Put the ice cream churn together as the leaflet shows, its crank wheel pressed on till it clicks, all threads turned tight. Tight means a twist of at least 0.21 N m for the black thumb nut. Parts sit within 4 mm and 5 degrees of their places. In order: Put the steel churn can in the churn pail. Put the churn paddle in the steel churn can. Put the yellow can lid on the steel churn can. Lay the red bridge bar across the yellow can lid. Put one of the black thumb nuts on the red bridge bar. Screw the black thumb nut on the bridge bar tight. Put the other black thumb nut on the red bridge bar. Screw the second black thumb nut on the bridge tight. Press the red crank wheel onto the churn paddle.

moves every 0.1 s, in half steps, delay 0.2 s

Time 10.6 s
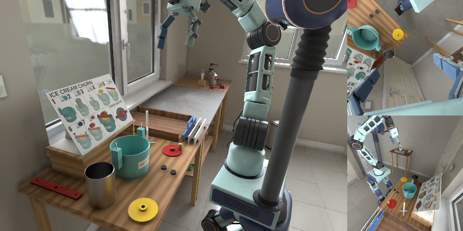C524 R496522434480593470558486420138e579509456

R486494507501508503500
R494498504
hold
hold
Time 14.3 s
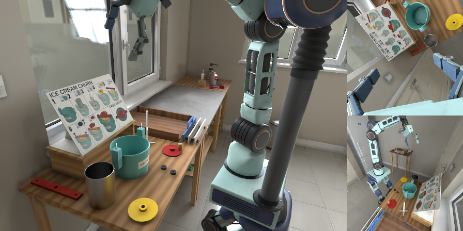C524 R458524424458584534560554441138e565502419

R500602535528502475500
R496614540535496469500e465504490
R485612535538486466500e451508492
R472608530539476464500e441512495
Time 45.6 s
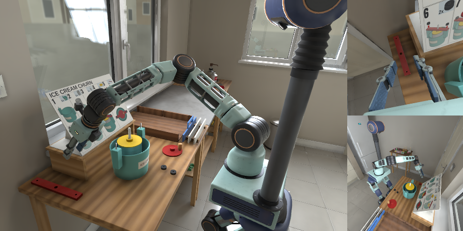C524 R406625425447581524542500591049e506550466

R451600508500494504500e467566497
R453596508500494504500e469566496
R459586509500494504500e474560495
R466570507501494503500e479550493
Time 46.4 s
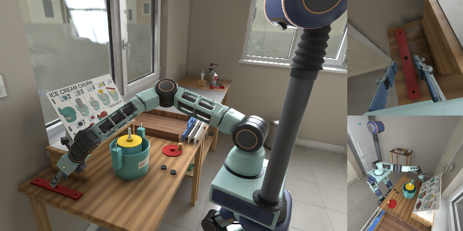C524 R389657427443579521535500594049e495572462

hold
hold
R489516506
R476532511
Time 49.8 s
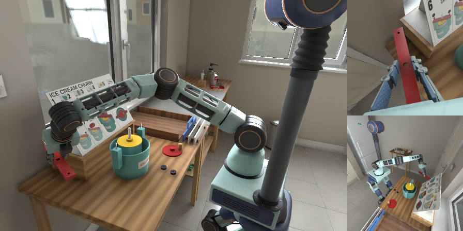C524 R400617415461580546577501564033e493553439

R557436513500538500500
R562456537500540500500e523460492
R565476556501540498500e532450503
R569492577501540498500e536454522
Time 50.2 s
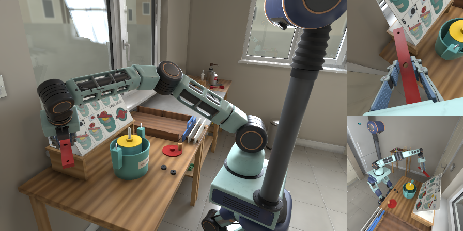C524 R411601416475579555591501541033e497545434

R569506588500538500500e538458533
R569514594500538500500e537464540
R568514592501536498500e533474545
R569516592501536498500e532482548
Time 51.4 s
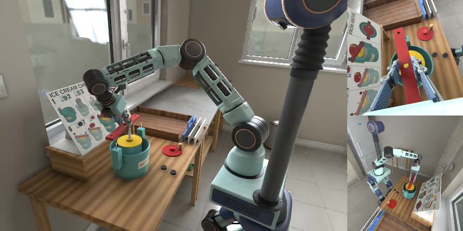C524 R452607467519579558595500468033e518530457

R501500503500502500500
hold
hold
hold
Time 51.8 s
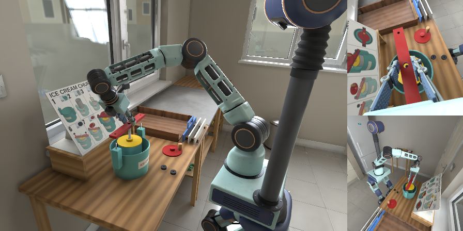C524 R453608469522579557594500465033e518530458

R500508500
R502516501
R502522501
R500522500
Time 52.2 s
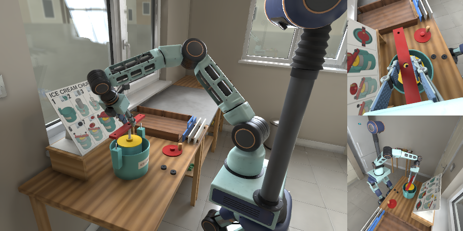C524 R453610469522579557594500465033e518531458

R498522499
R499520497
R501520498
R500520500
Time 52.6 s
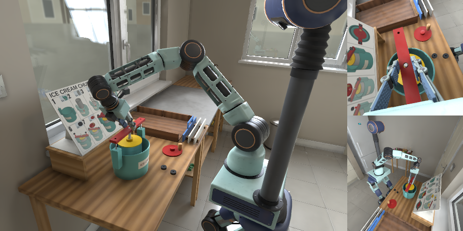C524 R453615469522579557594500465033e516532458

R500524500e492514509
R500530500
R502528501
R500522500
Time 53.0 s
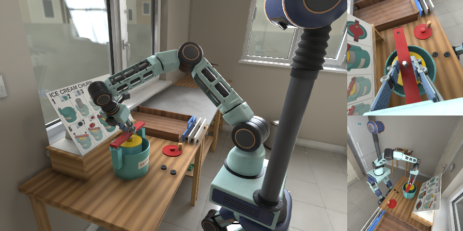C524 R453620469522579557594500465033e515535460

R500514500
hold
hold
R500502500500500500512
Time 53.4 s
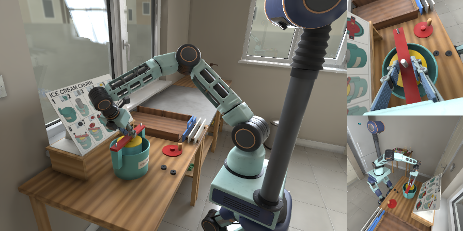C524 R453623469522579557594500465033e514536460

hold
hold
hold
hold
hold
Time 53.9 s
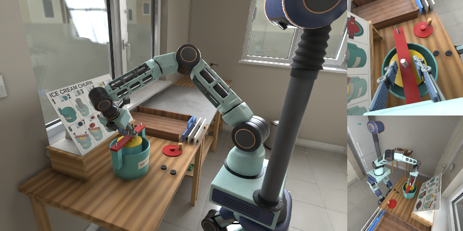C524 R453624469522579557594500465045e514536460

R495480485
R494460469498498499500
R506456450492488494500
R525462441483476489500
R547472431475464483500e544466508
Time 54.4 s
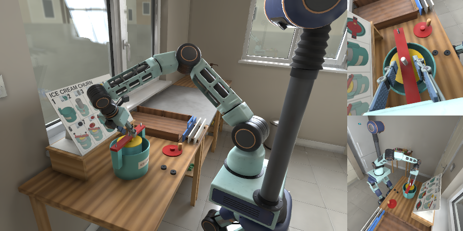C524 R453618465521580556594499466045e515533457

R564484425470452479495e555466519
R574506442466446477500e564472534
R577526461464442478500e569482547
R576552491465440481500e572498565
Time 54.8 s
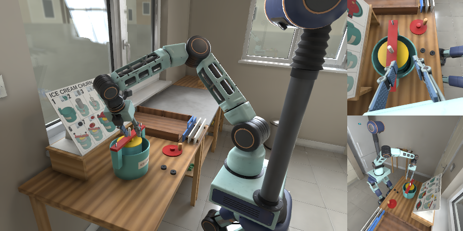C524 R464613450516587547598483498043e526526461

R574570516466440483500e572516581
R572582530467440486500e572532591
R566580534472442490500e573544590
R566580534473442493500e576554587
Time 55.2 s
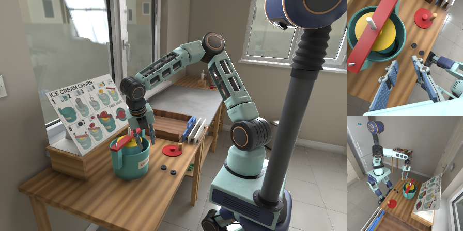C524 R480625449511595530585476546040e542528477

R568580535474442495500e584562583
R567578533475442498500e590568575
R565578532476442501500e595572564
R554564527481450503500e584564547
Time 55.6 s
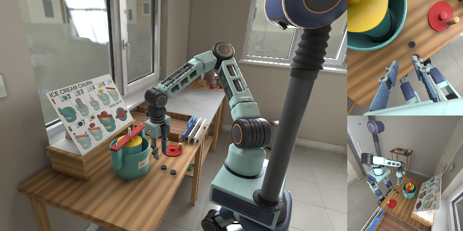C524 R494642457505599514556485581040e560541494

R543552521486460503500e570554534
R531536513490472502500
R518522510495484502500
R508510506498492499500
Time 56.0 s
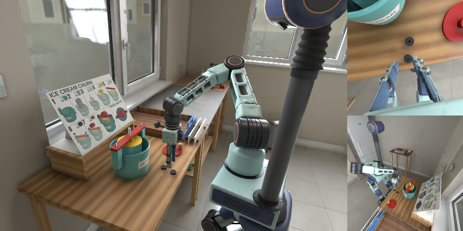C524 R505656462500600502525498597040e576553502

hold
hold
R500516500
R500532500
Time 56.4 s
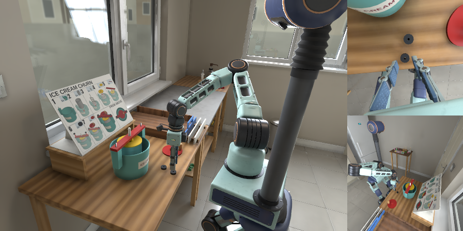C524 R506657463500600500520500598040e577554503

R500538500
R501536498
R500528500
R500520500e495518507
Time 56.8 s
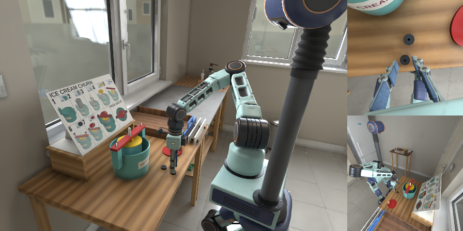C524 R506664463500600500520500598040e574557504

R500510500
hold
hold
R500500500500500500480
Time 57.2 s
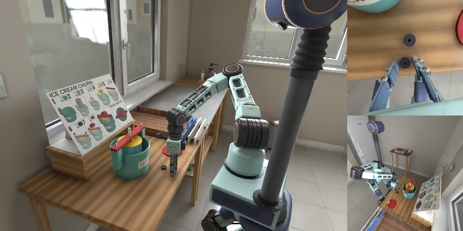C524 R506668463500600500520500598040e573560505

hold
hold
hold
hold
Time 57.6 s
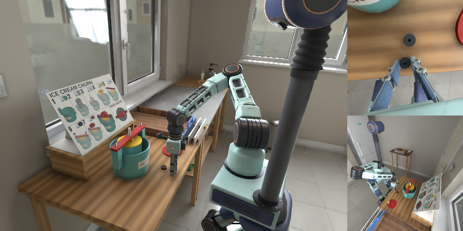C524 R506668463500600500520500598029e573559505

hold
hold
R500500500500500500490
hold
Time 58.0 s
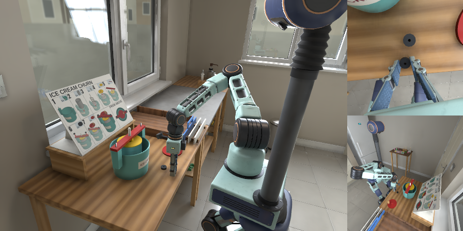C524 R506668463500600500520500598028e573559505

hold
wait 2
R498476499
R494450498500498500500
R481430488500494500500
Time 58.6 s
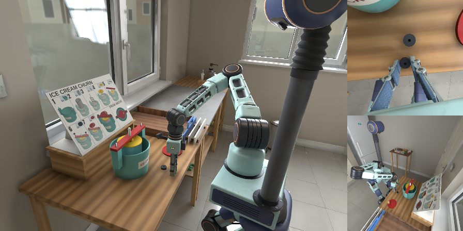C524 R506667463500600500520500598028e574558505

R464422476500488500500e482470486
R451418468500482500500e464474487
R445422466500480500500e453478487
R442424462498480499500e447480486
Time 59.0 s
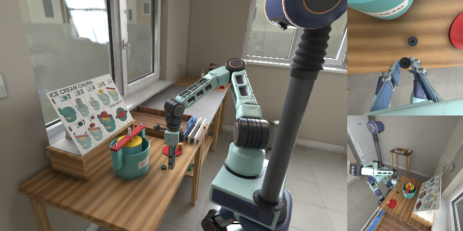C524 R501652459500600500514500599028e571551501

R440426462498480499500e444482483
R435424464500480500500e441482481
R433430467500480500500
R425436472500478500500
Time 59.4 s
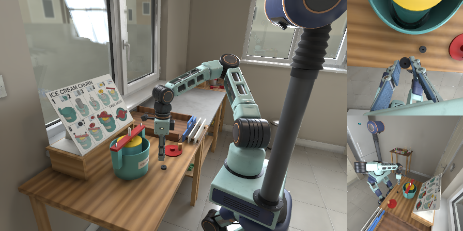C524 R489635451500600500499500600028e559546498

R418444478500478500500
R411452484499480502500
R409460490501480503500
R407468493501480503500
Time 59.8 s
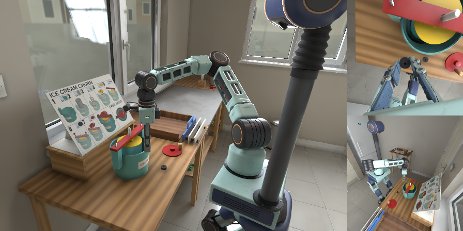C524 R472621446501600500483500598028e543545492

R408474496501480503500e427518471
R423482502502484501500
R438486502502488501500
R456492501501492503500
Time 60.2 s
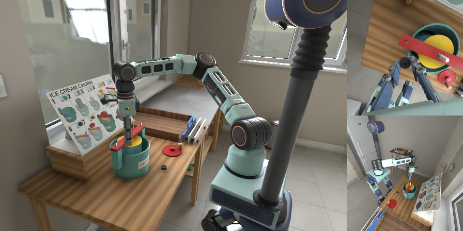C524 R453615445501600500468501595028e528548486

R474496500
R488496502499498502500
hold
hold
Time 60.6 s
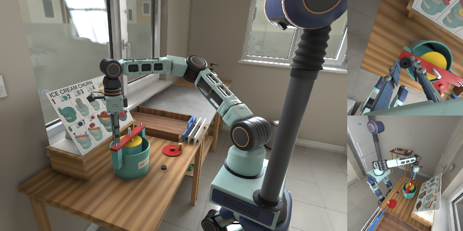C524 R444613445500600500464500593028e523549483

hold
hold
R500508500
R500514500
R500516500
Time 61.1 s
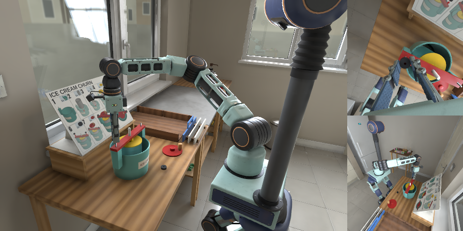C524 R444613445500600500463500593028e523549483

R500514500
R499514502
R499516502
R500518500
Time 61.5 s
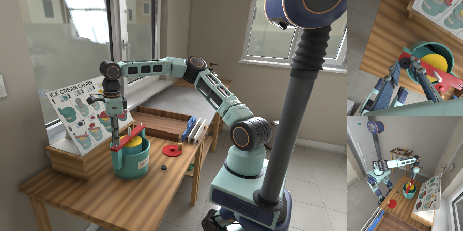C524 R444616445500600500463500593028e523550484

R500516500
R500508500
hold
hold
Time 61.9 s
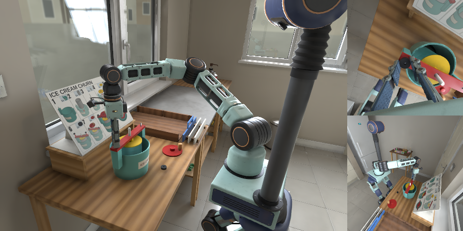C524 R444619445500600500463500593028e523551484

R500504500500538500500e501496498
R500504500500576500500
R500504500500598500500
R500502500500608500500e508472486
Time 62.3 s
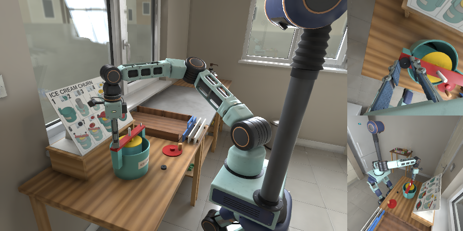C524 R444619445500600500489500599028e523550484

R500502500500614500500
R500502500500614500500
R499502502500612500500e507468479
R499502502500612500500
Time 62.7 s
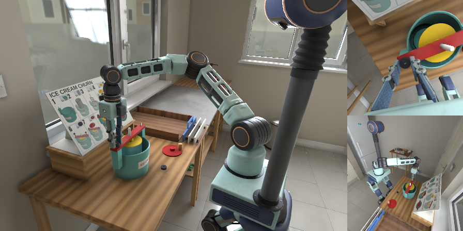C524 R444619445500600500565500576028e525543479

R501502503500610500500
R501502503502612501500e507468473
R501502503502612501500
R501502503500612500500
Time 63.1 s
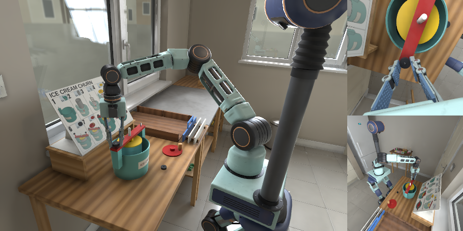C524 R444620445500600500600500503028e526536474

R501502503500612500500e504472469
R501502503502612501500
R501502503502614501500
R501500503500612500500e503476468
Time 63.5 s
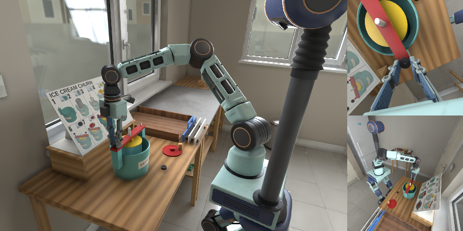C524 R444620445500600499569500428028e527530467

R501500503500610500500
R501500503502612501500
R501500503500612500500e501482468
R501500503500612500500
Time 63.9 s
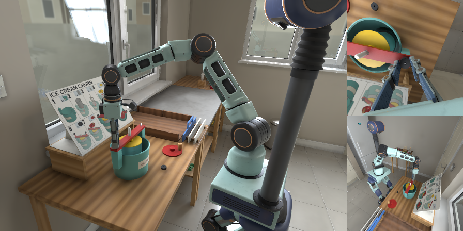C524 R444620445500600500493499400028e527524460

R502500501500612500500
R502500501500610500500
R502500501500610500500e498488475
R502500501500612500500
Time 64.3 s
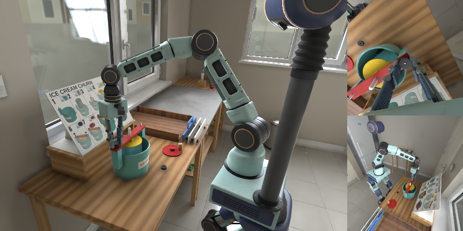C524 R444620445500600500421500438028e527521452

R501500503500610500500
R499500502500610500500
R499498502500612500500
R499498502500612500500e499494478
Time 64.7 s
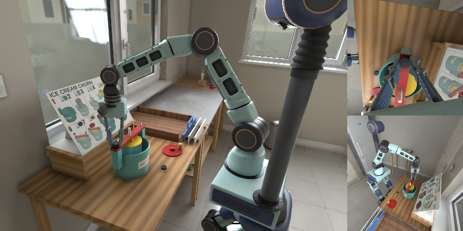C524 R444620445500600500401500517028e526519447

R499498502500612500500
R499498502500608500500
R499498502500602500500
R499498502500590500500
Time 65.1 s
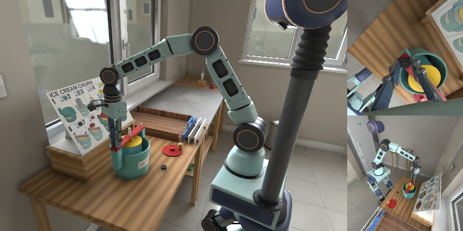C524 R444620445500600499445501584028e526518441

R499498502500556500500
hold
hold
hold
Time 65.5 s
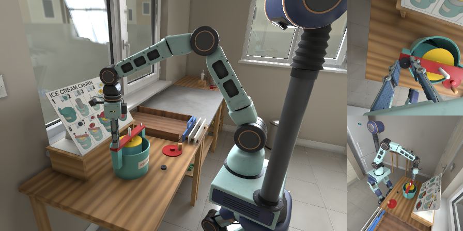C524 R444620445500600500486500599028e526517438

R499498502500498500511
hold
hold
hold
R499500497500480500500
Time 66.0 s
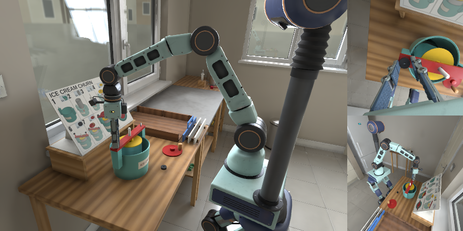C524 R444620445500600500485500599039e526517438

R500500500500444500500e504502517
R500500500500414500500
R502502501500398500500
R500502500500390500500
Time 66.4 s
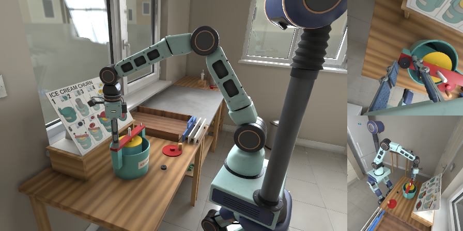C524 R444620445500600500459500591039e526518441

R500500500500388500500e503508529
R500500500500388500500
R500500500502388501500
R500500500502388501500
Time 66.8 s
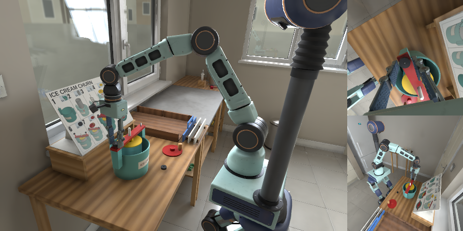C524 R444620445500600500406500533039e527519447

R500502500501388498500e499512532
R500502500501388498500
R499500502500388500500
R500500500500390500500e501516533
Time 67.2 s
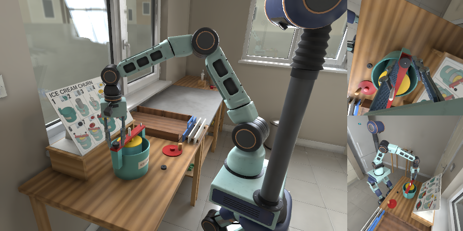C524 R444620445500600500412500452039e527521452

R500500500501388498500
R500502500501388498500
R500500500500390500500e500520535
R500502500500386500500
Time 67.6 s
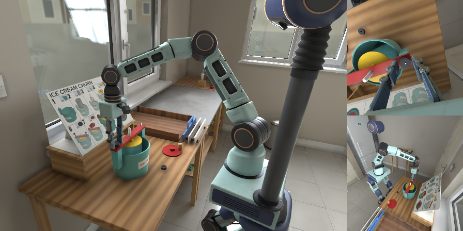C524 R444620445500600500476500403039e527524459

R500502500500390500500
R501500498501388498500e496526535
R500500500501386498500
R500502500500388500500
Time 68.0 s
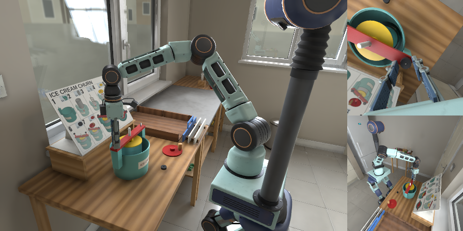C524 R444620445500600500556500417039e527529467

R501502498500390500500
R501500498501388498500e495532533
R499500502501390498500
R500502500500390500500
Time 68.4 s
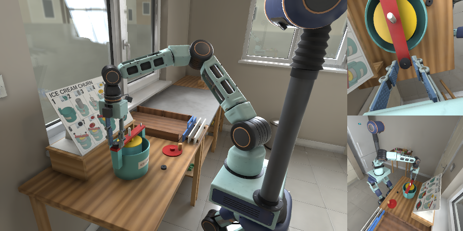C524 R444620445500600500599500486039e526535473

R500500500500386500500e495536528
R500500500500388500500
R500502500500388500500
R501502498500390500500e491534520
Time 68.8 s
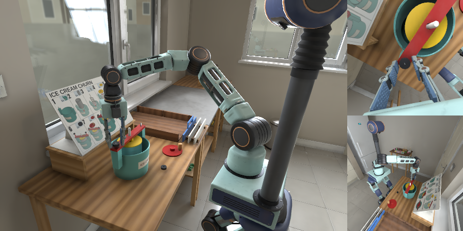C524 R444620445500600500577500564039e525542479

R501500498501388498500
R499500502501394498500
R500500500500402500500e491530516
R500502500500428500500
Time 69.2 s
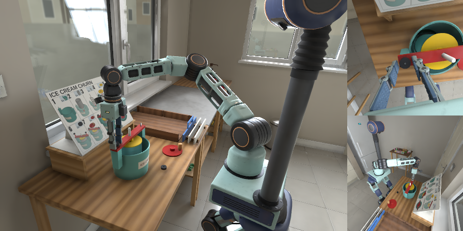C524 R444620445500600500504500600039e523549483

R500502500500464500500
hold
hold
R500500500500502500481
